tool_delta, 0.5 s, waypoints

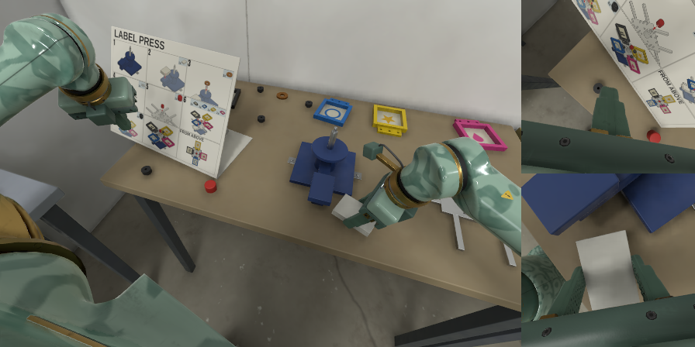R 209 440 270, -25 94 23, 66 -1 75, 57. L -300 321 422, -10 90 42, 97 0 23, 0. Base. Head 32 49. Camera 491, 0 76 65, 100 0 0

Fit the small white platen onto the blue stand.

R457419423493500522490 L499500499500500500501 B500500500
